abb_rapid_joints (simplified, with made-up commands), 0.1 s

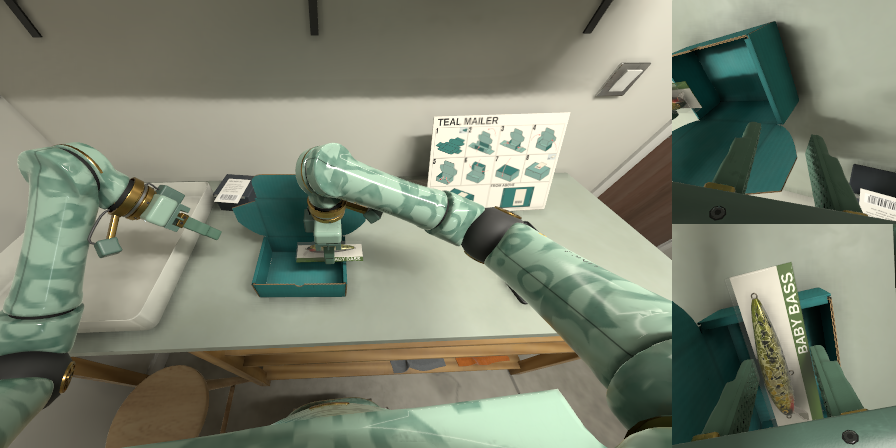R joints 68 13 -67 100 119 -141 46, 423 -23 134, 0 -1 -100, -100 8 0, 46. L joints 36 33 -8 111 124 -139 57, 460 233 180, 15 -50 -85, 57 75 -34, 40. Torso joints 375. Base. Head -6 49. Camera 131 -8 549, 66 -7 -75, -10 -99 0
T_ROB_R: MoveAbsJ [67.5,12.8,-66.9,99.6,118.9,-141.0,46.2], v10, fine, tool0;
T_ROB_R: g_MoveTo 45.5;
T_ROB_L: MoveAbsJ [35.7,33.3,-7.9,110.6,123.9,-138.7,56.6], v10, fine, tool0;
T_ROB_L: g_MoveTo 40.2;
Set_torso [374.9];
Set_base [0.0,0.0,0.0];
Set_head [-5.8,48.6];

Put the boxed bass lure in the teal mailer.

T_ROB_R: MoveAbsJ [64.8,3.5,-65.7,89.8,111.2,-139.9,43.2], v400, fine, tool0;
T_ROB_R: g_MoveTo 42.7;
T_ROB_L: MoveAbsJ [35.7,33.2,-8.0,110.6,123.9,-138.7,56.6], v10, fine, tool0;
